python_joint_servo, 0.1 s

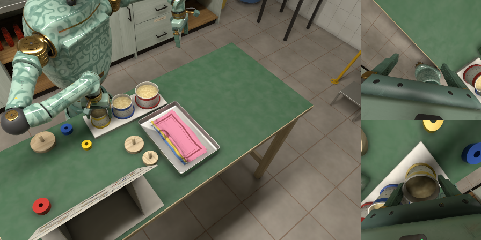R joints 85 61 -84 140 -136 111 -84, 342 -224 901, -1 0 -100, -81 -58 0, 85. L joints 82 67 -55 121 132 -131 -73, 450 330 1016, 18 3 -98, 17 -99 0, 110. Torso joints 274. Base. Camera 997 -743 1905, -26 54 -80, 87 49 5
right.servo_j([1.487, 1.061, -1.464, 2.435, -2.370, 1.937, -1.457])
right.gripper.move(0.085)
left.servo_j([1.436, 1.175, -0.963, 2.115, 2.303, -2.290, -1.274])
left.gripper.move(0.110)
torso.move(0.274)
base.move(0.000, 0.000, 0.000)

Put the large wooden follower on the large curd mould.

right.servo_j([1.526, 1.056, -1.451, 2.443, -2.344, 1.975, -1.474])
